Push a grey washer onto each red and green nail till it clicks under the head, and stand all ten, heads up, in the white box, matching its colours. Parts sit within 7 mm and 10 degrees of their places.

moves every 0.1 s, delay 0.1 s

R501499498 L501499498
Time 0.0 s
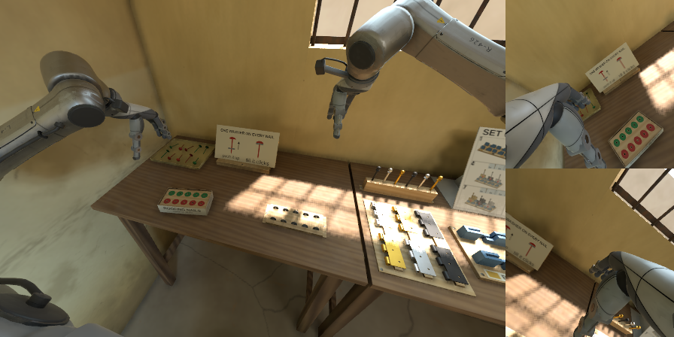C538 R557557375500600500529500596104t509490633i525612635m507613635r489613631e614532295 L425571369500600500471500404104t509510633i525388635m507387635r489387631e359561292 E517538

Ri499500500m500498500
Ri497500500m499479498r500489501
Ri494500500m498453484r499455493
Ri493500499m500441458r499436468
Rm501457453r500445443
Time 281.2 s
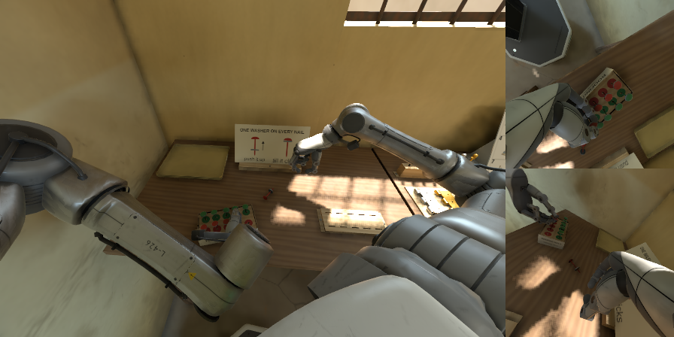C543 R543614369498599489402500519005t517536622i519566624m507547580r489544571e627576308 L487615325492525597505403525003t517462634i525441635m507444635r489453560e419540295 E466543

Lt497488496
Lt497488496
Lt497489496
Lt497489496
Lt497489496
Lt497491497i499503499m500505497
L500499499499500500500t499496499i500501500m500502499
L500499499497500499500t500501500i500499500m500499500
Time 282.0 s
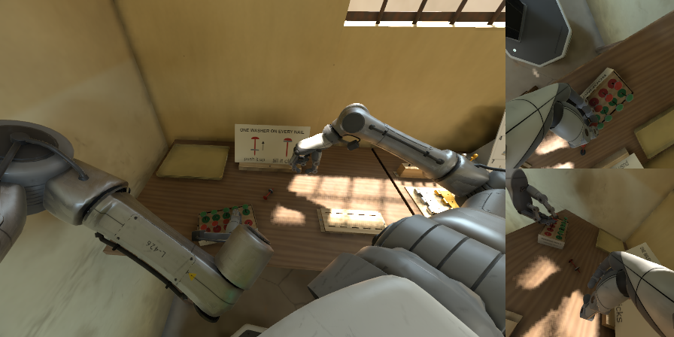C543 R543614369498599489402500519005t517536622i519566624m507547580r489544571e627576308 L487615324492525597505403525003t517462634i525441635m507444635r489453560e419541295 E466543

L501498500494500497500
L502497501492499496500t500501500i500499500m500499500
L502496501490498496500i500499500
L501496501489499496500t500502500i500497500m500498500
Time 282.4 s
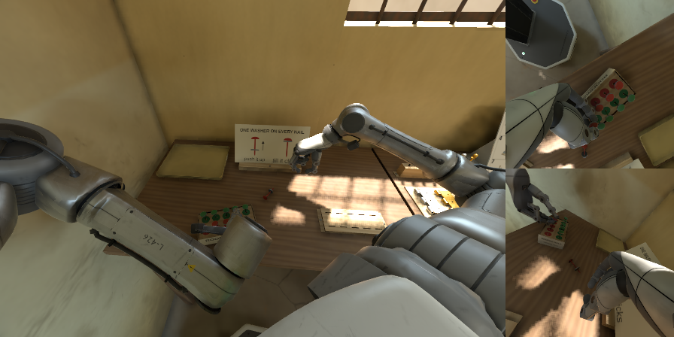C543 R543614369498599489402500519005t517536622i519566624m507547580r489544571e627576308 L487615325493531595503405531006t516464634i525440635m507443635r489453560e417540294 E466543

L501498501487499496500t499505500i500494500m500493500r500501503
L500501502485500497500t499505500m499489500r500501505
L500502502486500498500t499503500i500496500m500492500r500501506
L500501500488500499500t500500501r500501506
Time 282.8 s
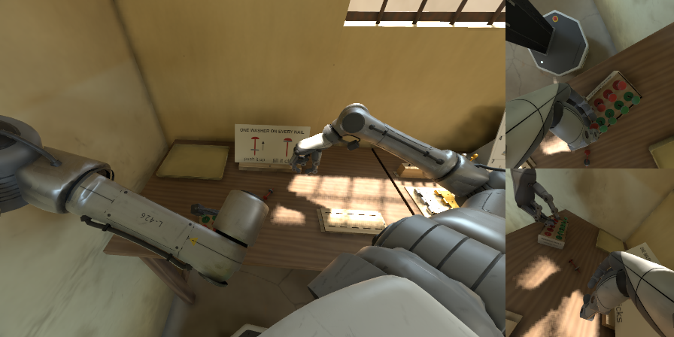C543 R543614369498599489402500519005t517536622i519566624m507547580r489544571e627576308 L488615326494550586497414550016t516468634i525435635m507436635r489454563e414536293 E466543

L500501496493500500500t500498500r500501505
L500500491497500500500r500502504
L501498487r500502503
L501495486t500499500
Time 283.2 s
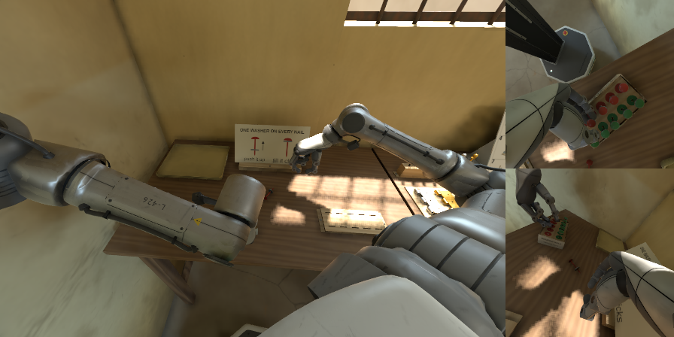C543 R543614369498599489402500519005t517536622i519566624m507547580r489544571e627576308 L488617324494560580496420560019t516467634i525433635m507432635r489455569e413535292 E466543

L500488487
L500480488
L500479491
L500482494
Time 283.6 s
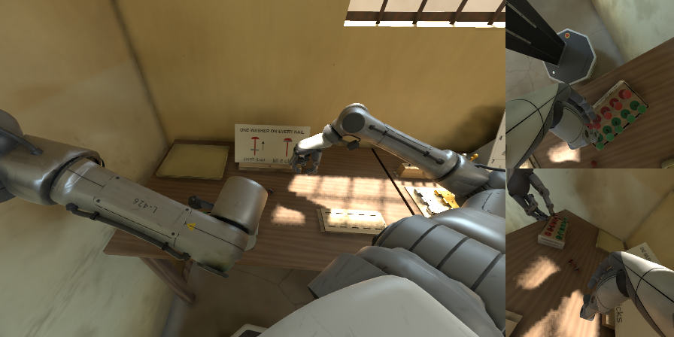C543 R543614369498599489402500519005t517536622i519566624m507547580r489544571e627576308 L488612319494560580496420560018t516466634i525433635m507432635r489457571e413532292 E466543

L500489496
hold
hold
hold
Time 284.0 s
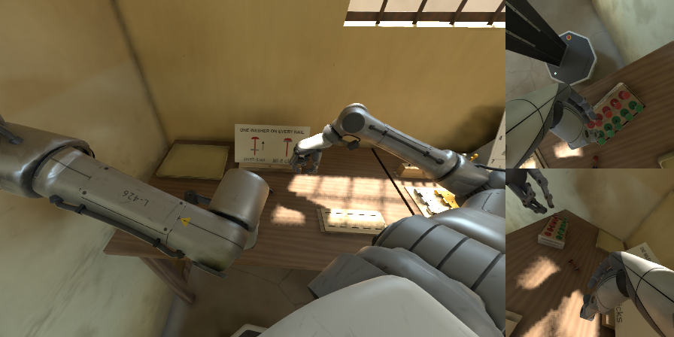C543 R543614369498599489402500519005t517536622i519566624m507547580r489544571e627576308 L488607318494560580496420560018t516466634i525433635m507432635r489457571e412528291 E466543

L502500501502495499500t499504500i500496500m500496500
L504500505503490498500t499507500i500492500m500493500
L508500509505483495500t498510500i500489500m500490500
L511500513506477493500t498511500i500489501m500489501
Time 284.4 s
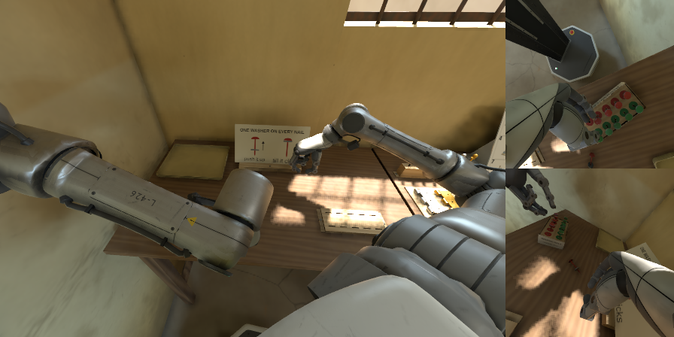C543 R543614369498599489402500519005t517536622i519566624m507547580r489544571e627576308 L489607319489559580491419558024t515469634i525430635m507429635r489457571e414529292 E466543

L512500515507474492500t498511500i500489501m500489501
L513499515507473490500t498510500i500490500m500490500
L513498515506473489500
L512499516505473488500
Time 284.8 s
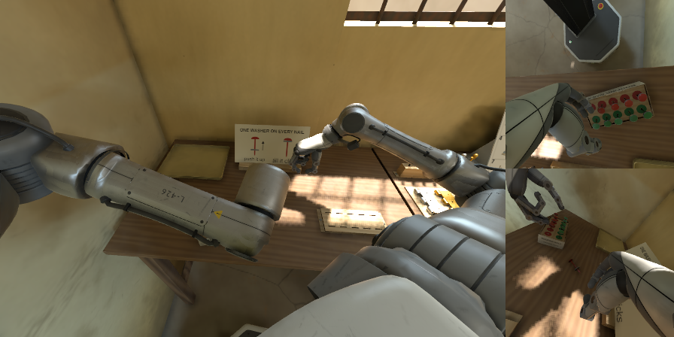C543 R543614369498599489402500519005t517536622i519566624m507547580r489544571e627576308 L494607326464554576459418539053t513484634i525414636m507414636r489457571e420535294 E466543

L511499517504473488500
L511499517504474487500
L511501517503474486500
L510502517503475485500
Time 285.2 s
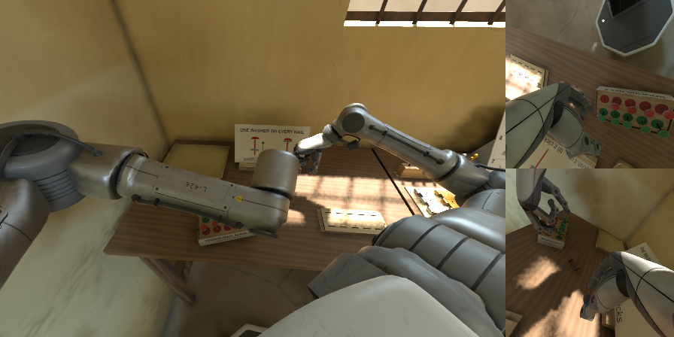C543 R543614369498599489402500519005t517536622i519566624m507547580r489544571e627576308 L497607333447558563436425516057t513486634i525412635m507412635r489457571e425541296 E466543

L510503517502475485500
L510504517502476484500e506512501
L509507517501476483500e506495502
L508508517501477482500e504493502
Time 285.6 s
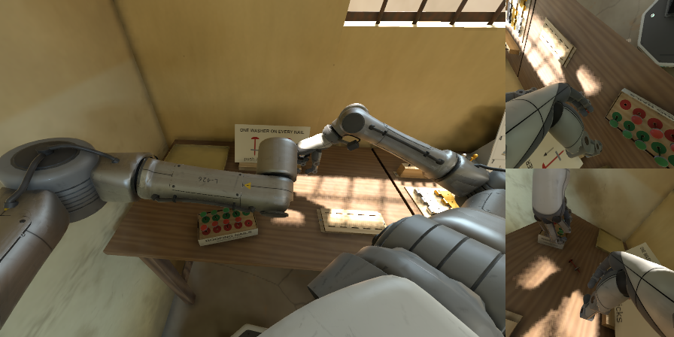C543 R543614369498599489402500519005t517536622i519566624m507547580r489544571e627576308 L502610340442571540420443483057t513486634i525412635m507412635r489457571e428549296 E466543

L508509517500477481500e500498500
L507511517499478480500e498507500
L507513517499479480500e495521498
L507514517499480479500e494522498
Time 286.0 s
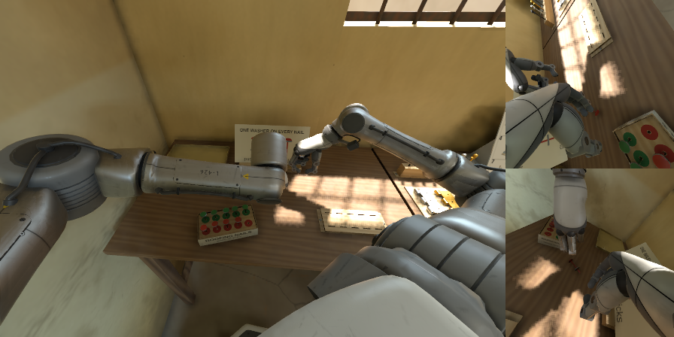C543 R543614369498599489402500519005t517536622i519566624m507547580r489544571e627576308 L506615348452586520418465455057t513486634i525412635m507412635r489457571e428547297 E466543

L507515517498480478500e493519497
L506515517497480478500e493525496
L505512516497482477500
L505509515497483478500
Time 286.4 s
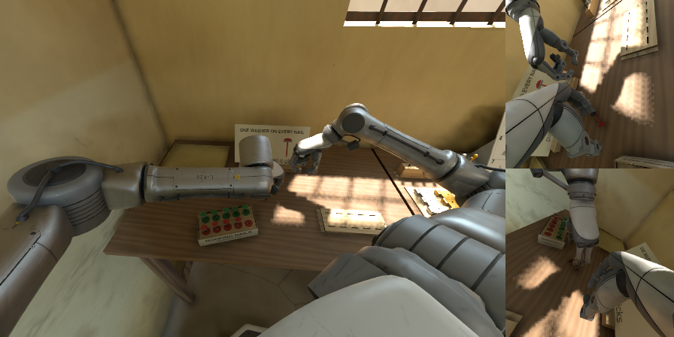C543 R543614369498599489402500519005t517536622i519566624m507547580r489544571e627576308 L510622355477597505428486432057t513486634i525412635m507412635r489457571e425556295 E466543

L503506511498487482500
L502504506499492488500
L501502502500496494500
L500500500500499498500
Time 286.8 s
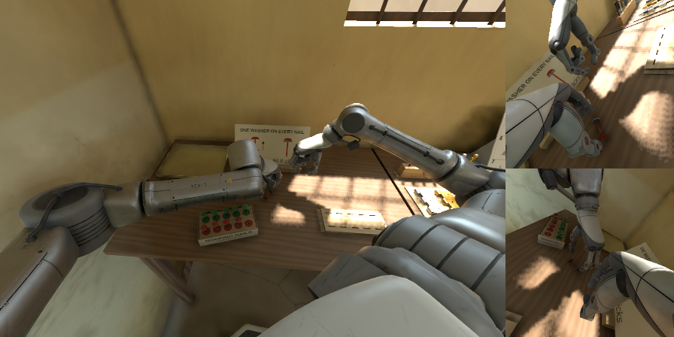C543 R543614368498599489402500519005t517536622i519566624m507547580r489544571e627576308 L513625359499600500439499421057t513486634i525412635m507412635r489457571e422568292 E466543

hold
hold
L500502498500499500500
L500507497500497500500
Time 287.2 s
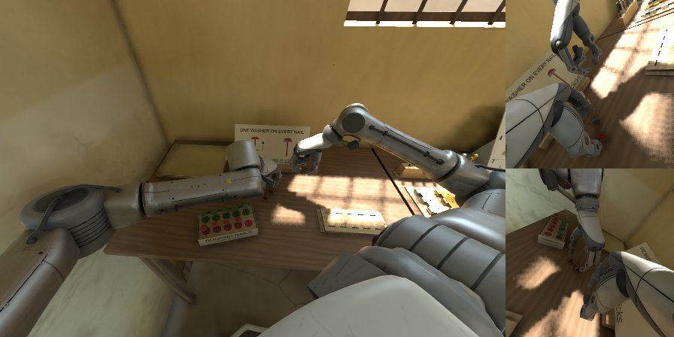C543 R543614368498599489402500519005t517536622i519566624m507547580r489544571e627576308 L512625359500600500439500421057t513486634i525412635m507412635r489457571e421569292 E466543

L500511497501496500500e502501500
L500513497e502494502
L500510498e504494503
L500506499500499500500e504501501
